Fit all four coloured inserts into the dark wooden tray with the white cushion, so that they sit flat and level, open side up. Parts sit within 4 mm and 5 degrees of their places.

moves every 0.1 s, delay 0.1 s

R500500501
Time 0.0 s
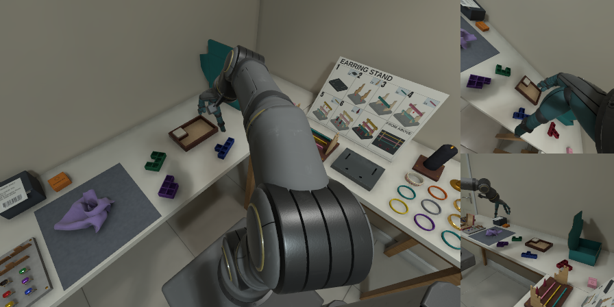C550 R487595363500600500435500576081t513490603i518589604m503590605e515545267

B504499501
B516495503
B531491506
B545487508
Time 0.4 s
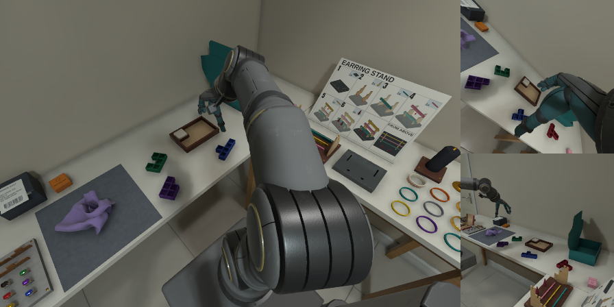C550 R486594365500600501435499576081t513490603i518589604m503590605e515545269

B553485509
B557484510
B554485510
B546487509
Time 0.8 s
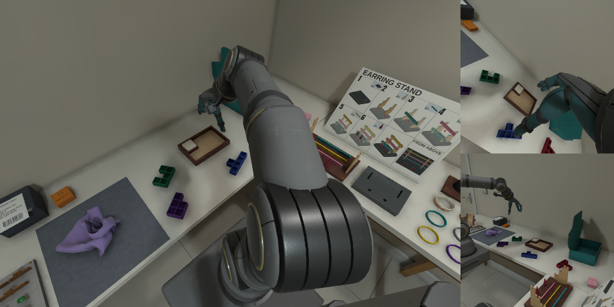C550 R487597367500600500436500576081t513490603i518589604m503590605e516548269

B534491506
B519495504
hold
hold
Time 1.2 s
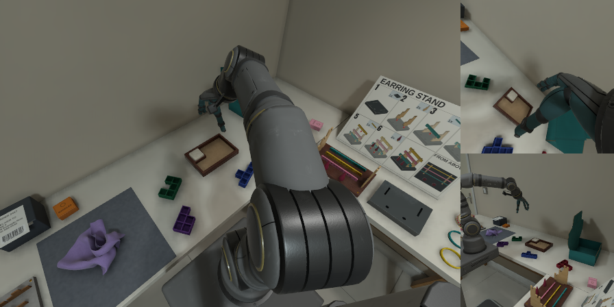C550 R489598363500600500435500576081t513490603i518589604m503590605e518548267

hold
hold
hold
hold
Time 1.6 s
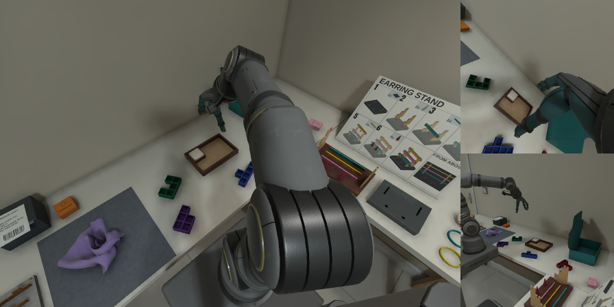C550 R486594369500600500435500576081t513490603i518589604m503590605e514545273

hold
Rm500499500
Ri498500500m500484499
Ri496500500m500463488
Ri496500500m501452468
Ri497500500m502462463
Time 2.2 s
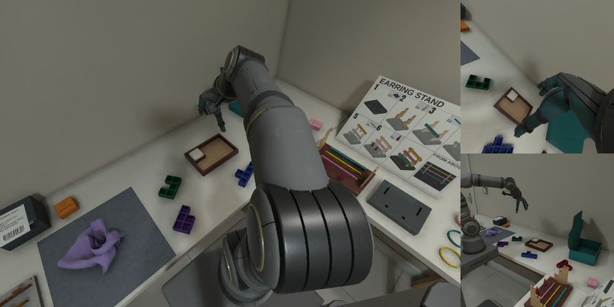C550 R486594369500600500435500576074t513490603i515589604m503564600e514545273

Rm502482471
hold
Rm500498494
Rm500500496
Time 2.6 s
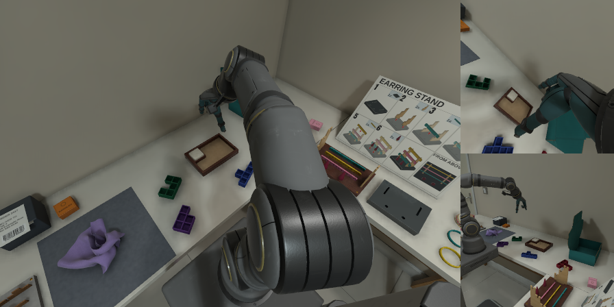C550 R486594369500600500435500576061t513490603i513589604m505537566e514545273

R499501500500499500500t500506501i499495501
R499503499500497500500t500511501i499489501
R496509496500492500500t500512501i500488501
R493517491500484500500t500513500i500487500
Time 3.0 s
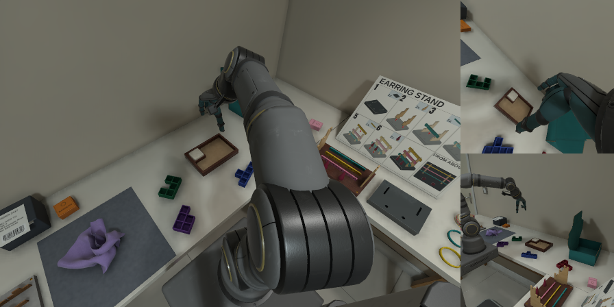C550 R486595368500600500434500575049t513497604i512581605m505537563e514545273

R488526485500474500500t500512500i500488500
R484535479500466500500t500502500i500498500
R482540476500461500500t501512499i501488499m500500498
R481543474500458500500t500503500i500497500m500500499
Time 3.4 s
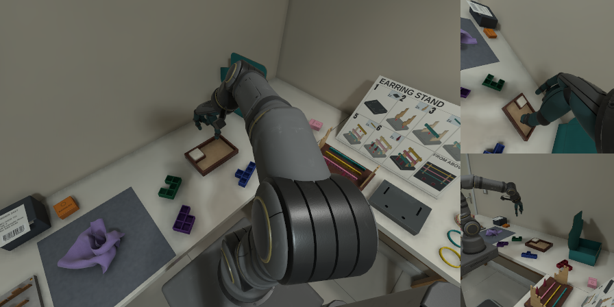C550 R482603363500600500416500554034t513507605i513571605m505537563e516545275

R480544474500456500500i500496500
R480544474500456500500t500506500i500494500
R480545474499456500500t500501500i500501500m500500501
R480545474499456500500
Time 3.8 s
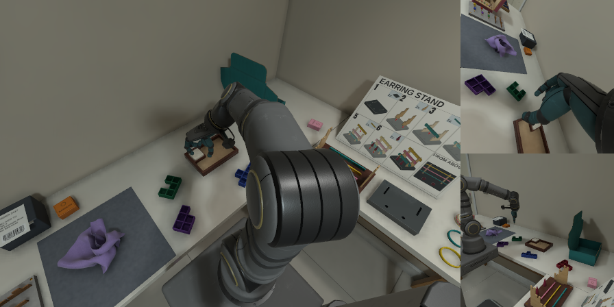C550 R476617355500600500400500509024t513514604i513563605m505537562e515544282

R480545473499456500500
R480544473500456500500
R480544473500456501500
R480544473500456501500
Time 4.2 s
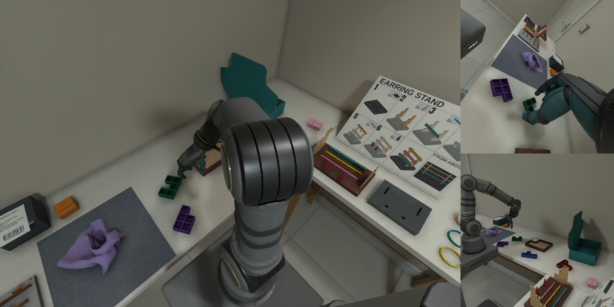C550 R469632346501600500408501462026t513513604i513566605m505537562e508544293

R481545473500456501500
R481545473500456500500
R481544474500457500500
R481544475500459500500
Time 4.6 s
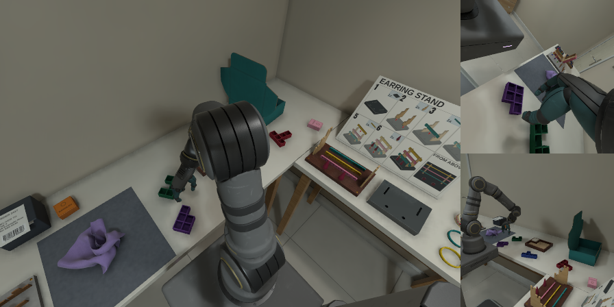C550 R463646337500600500437500423026t513513604i513566605m505537562e498547303

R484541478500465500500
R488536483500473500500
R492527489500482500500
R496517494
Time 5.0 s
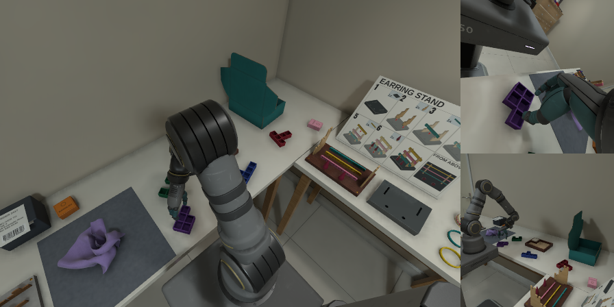C550 R458659330500600500470500405026t513513604i513566605m505537562e488553311

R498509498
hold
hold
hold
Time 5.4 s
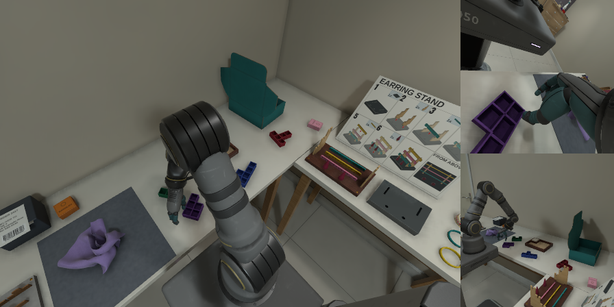C550 R457662329500600500475500403026t513513604i513566605m505537562e485555313

R501500501
R502499504
R505498508
R510497518500501500500
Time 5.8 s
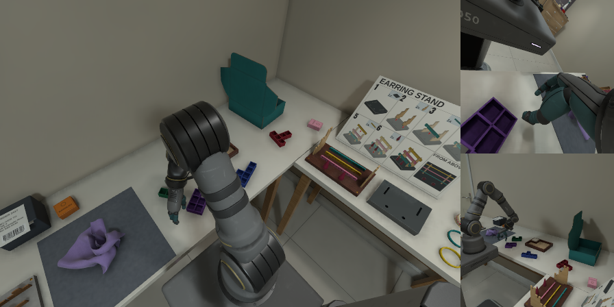C550 R458662330500600500475500403026t513513604i513566605m505537562e485555313

R514497527500502500500
R516499531500503500500
R516501529
R511502521
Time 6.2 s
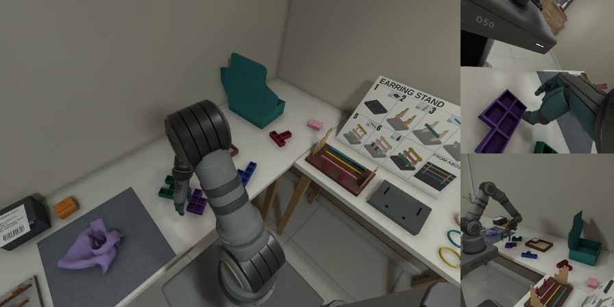C550 R462662338500600500473500404026t513513604i513566605m505537562e486556316

R506502512
hold
hold
hold
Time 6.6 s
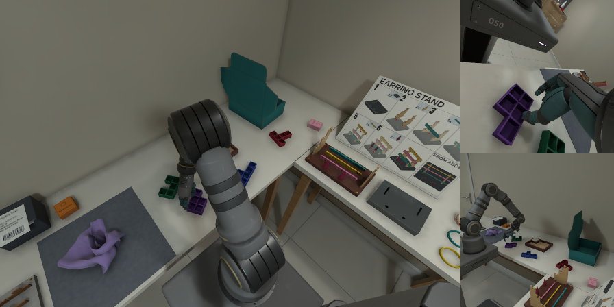C550 R464662342500600500472500404026t513513604i513566605m505537562e486558318

R501499502
R502498503
R505497507
R507497510500500501500
R507499512
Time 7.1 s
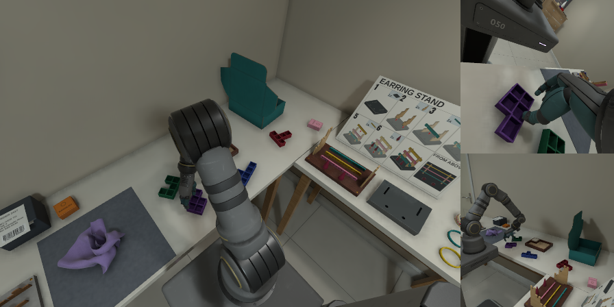C550 R465662343500600500472500404026t513513604i513566605m505537562e486558319

R506501512
R504502508
R503502505
hold
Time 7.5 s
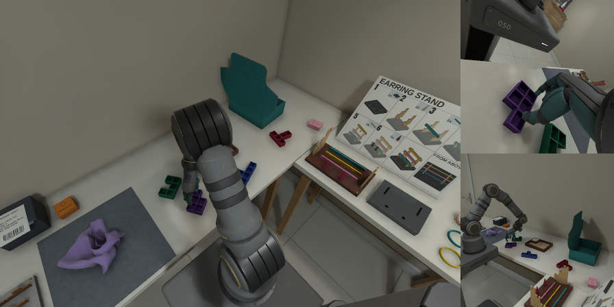C550 R466662346499600500472500404026t513513604i513566605m505537562e487559320

hold
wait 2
R500501500
R499503500
R499505500
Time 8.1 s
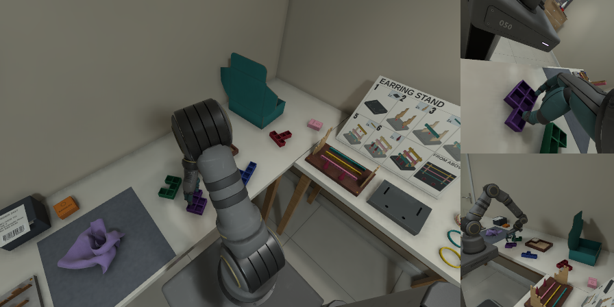C550 R467663346499600500472500404026t513513604i513566605m505537562e487559321

R499506500
R500506500
R500507500
R500507501
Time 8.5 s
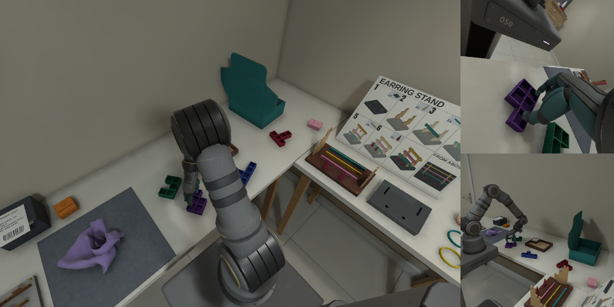C550 R466664346499600500472500404026t513513604i513566605m505537562e486560322

R500507501
R500506501
R500506500
R500507500t500505500i500495500
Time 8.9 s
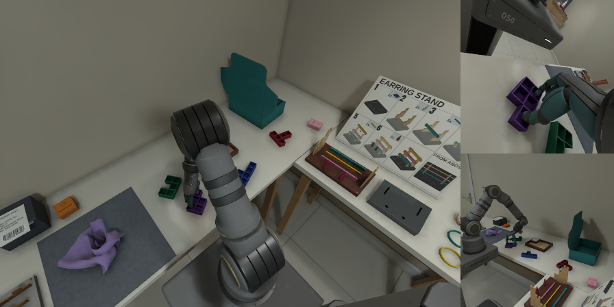C550 R466667346499600500472500404026t513513604i513566605m505537562e486561323

R500507500
R501506500
Rt500504500i500496500
Rt500504500i500496500
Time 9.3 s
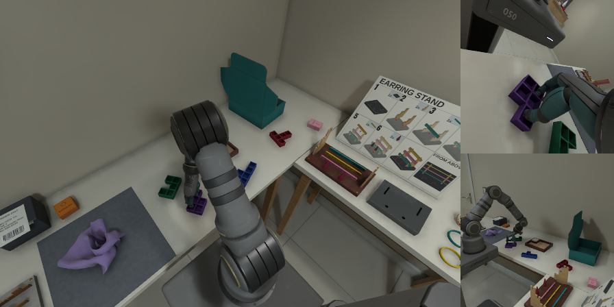C550 R466669346499600500472500404019t513517604i513562605m505537562e485562324

Ri500496500
Ri500498500
Rt500507498i501493498m500500498
Rt501512497i502488497m500500497
Rt501513497i502487497
Rt501513497i501487497m500500497
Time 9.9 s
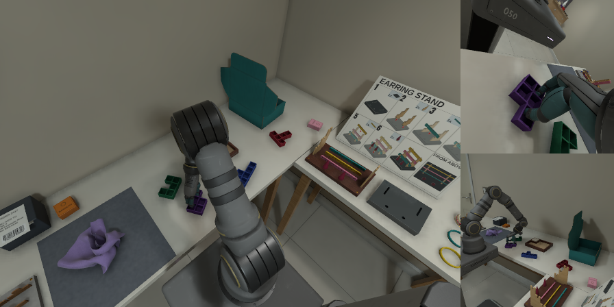C550 R467669346499600500472500404016t513519604i513559605m505537561e485563324

Rm500500497
hold
R500497501m500500497
R500493501
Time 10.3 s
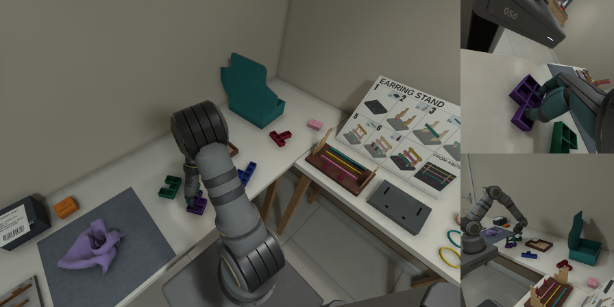C550 R467669346499600500472500404016t513520604i513559605m505537557e485563324

R500483501
R500474501500501499500m500500498
R501469506500503499500
R502470515499506500500
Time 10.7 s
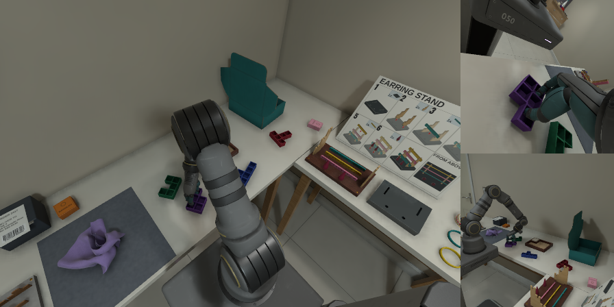C550 R467665346500600500472500404016t513520604i513559605m505537555e486560322

R504478533499512500500m500501498
R507486551500518500500
R510494569500525500500e502524530
R512498580500529500500
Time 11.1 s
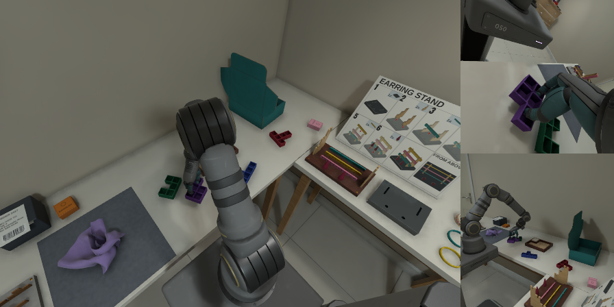C550 R467657355500600500462500408016t513520604i513559605m505538553e489560323

R513501583500531500500
R512503580501529500500
R510506565501524500500
R507508549501518500500
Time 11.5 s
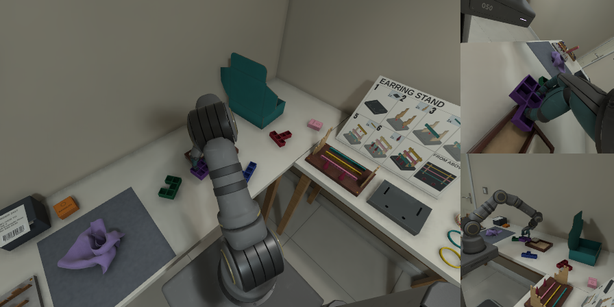C550 R471657380500600499435500424016t513520604i513559605m505538553e490571335

R504508529501511500500
R502506515501506500500
hold
R500501502
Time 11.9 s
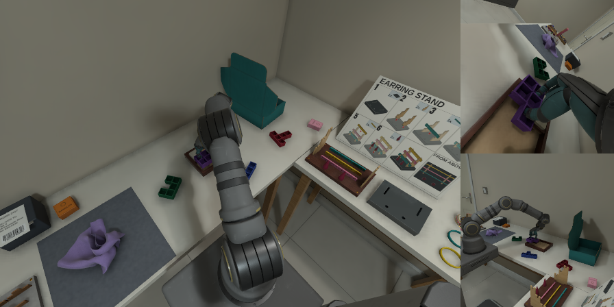C550 R473659392501600500424500436016t513520604i513559605m505538553e493579341

hold
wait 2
R500501500500499500500
R500502500499498500500
R500504500
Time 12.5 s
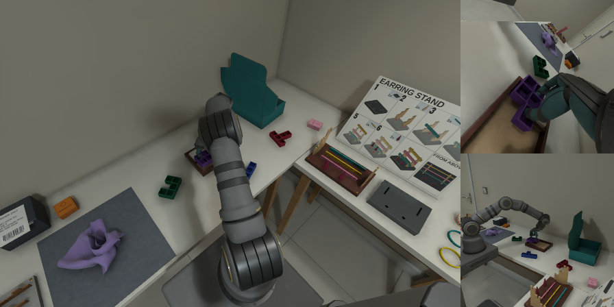C550 R473660393500600500423500436016t513520604i513559605m505538553e493580341

R500504500499498500500
R500505499
R499506500
R499507500
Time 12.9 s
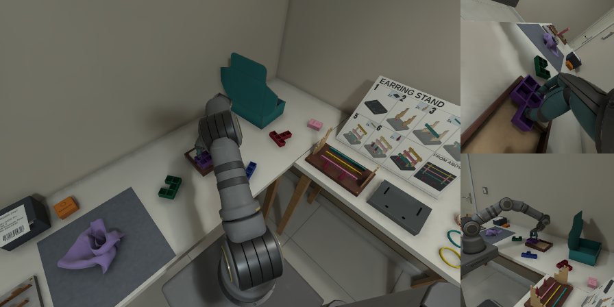C550 R473661392500600499425500434016t513520604i513559605m505538553e493581342

R500507500
R500507500
R500508500
R500508500
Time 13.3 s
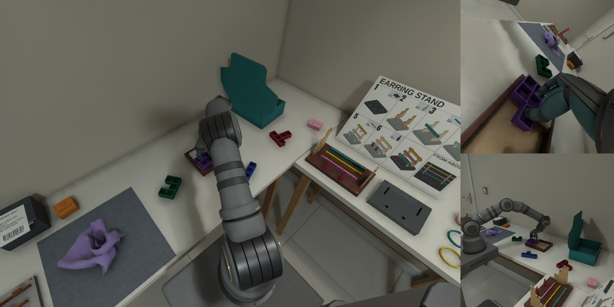C550 R473663392500600499425500434016t513520604i513559605m505538553e493582342

R500508500
R500507500
R500507500
hold
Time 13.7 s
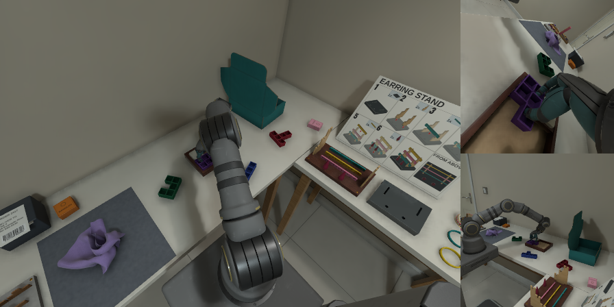C550 R473666392500600499425500434016t513520604i513559605m505538553e493584343

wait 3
Rt500507499i501494499
R500501500t500499500i500499500
Ri500501500
Rt500498500i500502500
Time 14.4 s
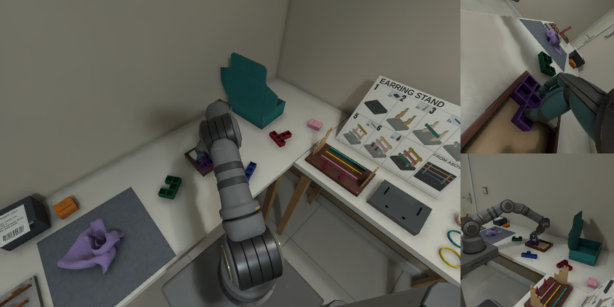C550 R473667392500600499425500434017t513519604i513560605m505538553e493584343

Rt500498500i500502500
Rt500497500i500503500
Rt500496500i500504500m500499504
Rt500496500m500498506
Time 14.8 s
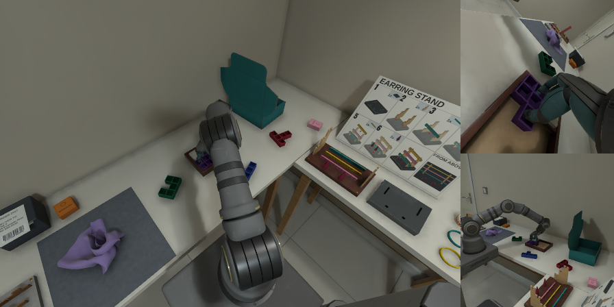C550 R473668392500600499425500434022t513516604i513563605m505538553e493585343

Rm500499507
R501498500i500501500m500500505
R501495500i500501500m500500504
R500487500m500500503
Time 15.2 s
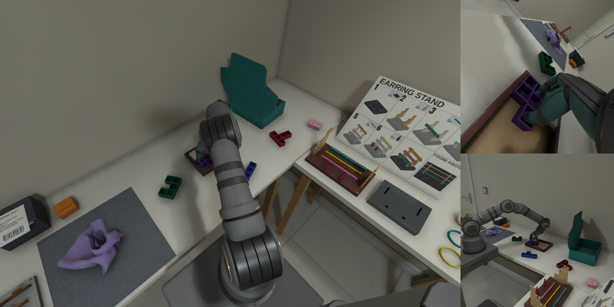C550 R473667392500600499425500434025t513513604i513565605m505536560e493585343

R500478500
R497473497499498500500
R493472492500496500500
R483479481500490500500e487483487
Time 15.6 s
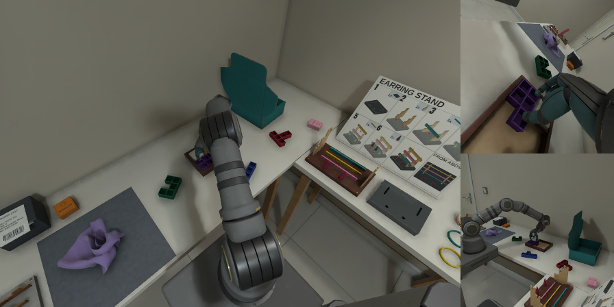C550 R473661392500600499425500434026t513513604i512566605m505536562e493582342

R473487468500483500500
R462494455500475500500
R454497446500470500500
R450501441500468500500
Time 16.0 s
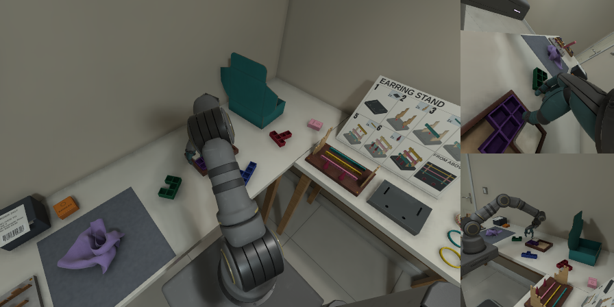C550 R466659376501600499438500421026t513513604i512566605m505536562e490578331

R451505441500468500500
R458510449500473500500
R468514461499479500500
R480514475499487500500
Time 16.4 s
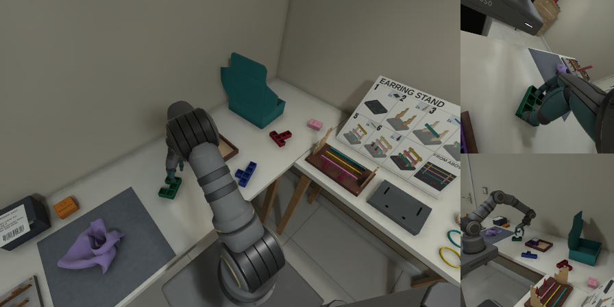C550 R451661359501600500468500405026t513513604i512566605m505536562e482573324

R489511487499493501500
R496507495
R499503499
R500501500500500500500
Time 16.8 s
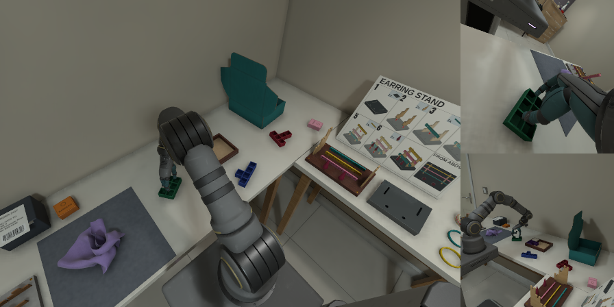C550 R447664354500600499476499403026t513513604i512566605m505536562e479574323

hold
hold
hold
R501502501
R501505501501500500500e496502499
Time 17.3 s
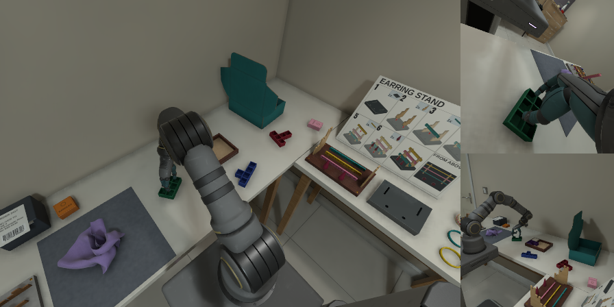C550 R447664354500600499476499403026t513513604i512566605m505536562e479574323

R501509501
R500512501t500503500i500497500
R500513500t500505500i500495500
R500513500
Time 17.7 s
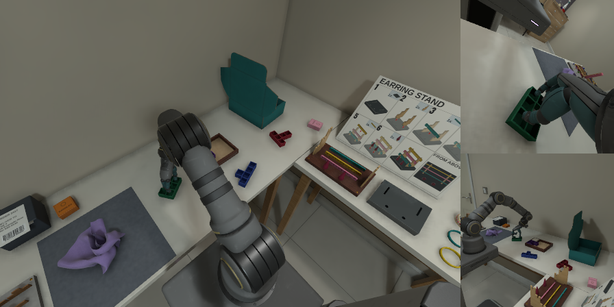C550 R445665360500600500477500403024t513514604i513565605m505536562e476573328

R501511500t500505500i500495500
R500508501t500504500i500496500
R500505501t500504500i500495500
Rt500502500i500498500
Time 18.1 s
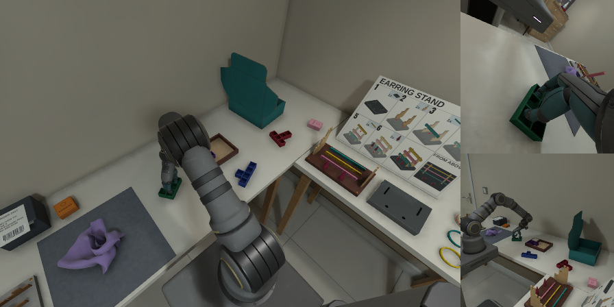C550 R445669360500600500477500403018t513518605i512560605m505536562e476575329

Rt500506499i501493499m500500498
Rt501512497i502488497m500500497
Rt501513497i502487497
Rt501514497i502485497m500500497
Rm500500497
hold
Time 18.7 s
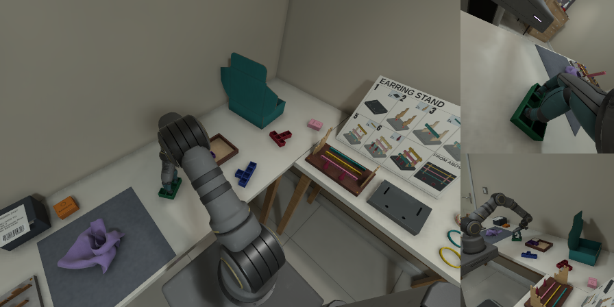C550 R445669360500600500477500403015t513520604i513559605m505536559e475576330

Rm500500497
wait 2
R501497500m500500498
R501493500
R501484500
